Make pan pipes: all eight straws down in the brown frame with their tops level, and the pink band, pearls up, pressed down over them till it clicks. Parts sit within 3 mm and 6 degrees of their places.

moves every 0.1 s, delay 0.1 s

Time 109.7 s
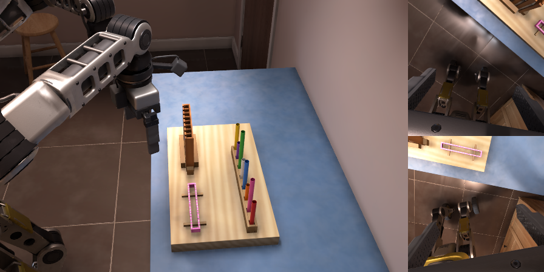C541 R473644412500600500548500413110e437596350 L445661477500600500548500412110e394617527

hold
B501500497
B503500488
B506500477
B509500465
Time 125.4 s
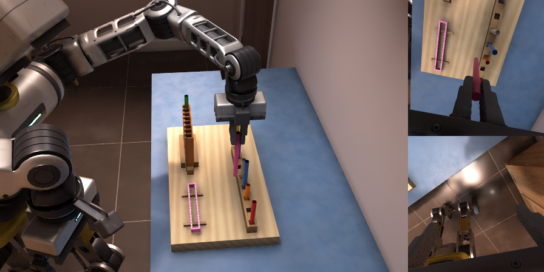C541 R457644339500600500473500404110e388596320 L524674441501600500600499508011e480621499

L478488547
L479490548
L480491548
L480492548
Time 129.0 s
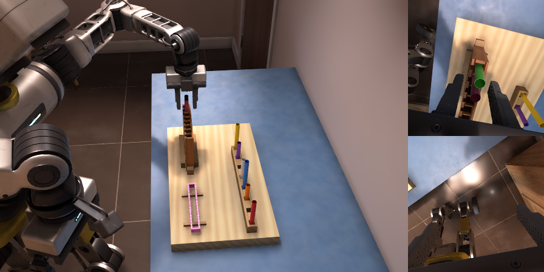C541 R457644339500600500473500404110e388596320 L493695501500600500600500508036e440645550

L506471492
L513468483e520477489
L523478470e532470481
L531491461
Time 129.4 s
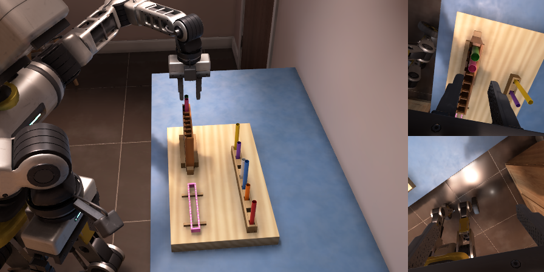C541 R457644339500600500473500404110e388596320 L497683496500600500600500508036e445640548

L533502456
L534504455
L533506455
L534508456
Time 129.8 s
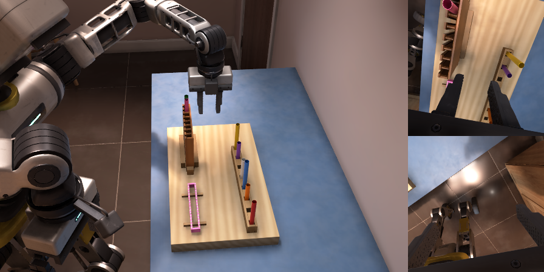C541 R457644339500600500473500404110e388596320 L512684475499600500600500508036e466628530

L534511457e532493455
L533514457
L532518458
L530523461
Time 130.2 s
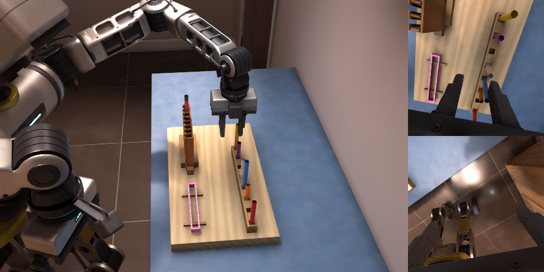C541 R457644339500600500473500404110e388596320 L525688458499600500600501508036e476627515

L523532471
L514539483
L507534493
L502524499
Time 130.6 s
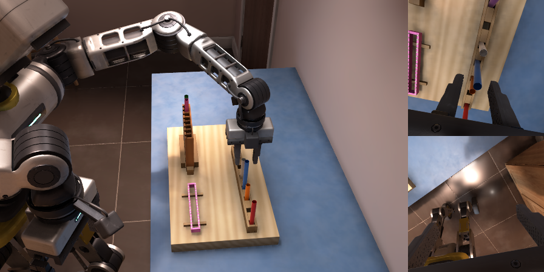C541 R457644339500600500473500404110e388596320 L533702447499600500600501508036e484633499

L500512500
hold
hold
hold
L500500501500500500475
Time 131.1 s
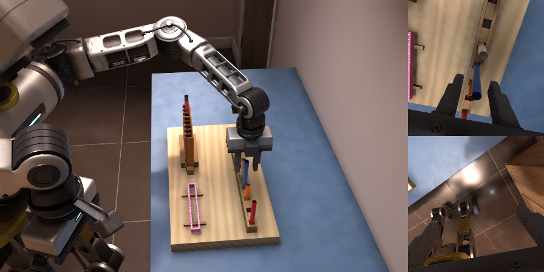C541 R457644339500600500473500404110e388596320 L533706447500600500600500508036e484636498

hold
hold
hold
L500495500
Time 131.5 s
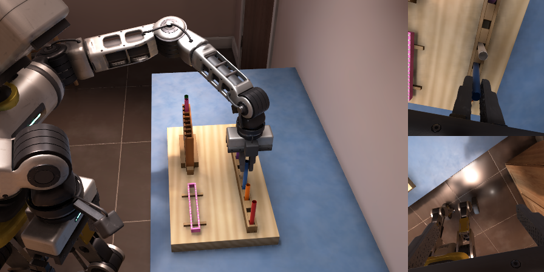C541 R457644339500600500473500404110e388596320 L533706447500600500600500508011e484636498

L500486500
L500473500
L500459499
L493453503e493476506
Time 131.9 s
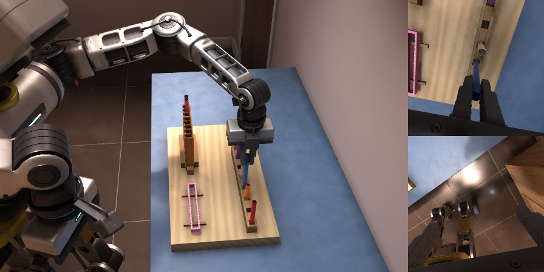C541 R457644339500600500473500404110e388596320 L533698447500600500600500508011e484634499

L482455510e488475518
L474462521e484480530
L471469530e479485538
L471476537
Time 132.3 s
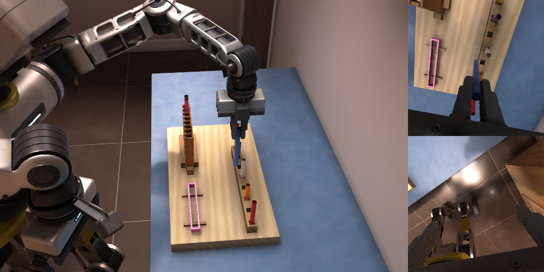C541 R457644339500600500473500404110e388596320 L525680453500600500600500508011e479624506

L471481541
L472484543
L472486544
L472488545
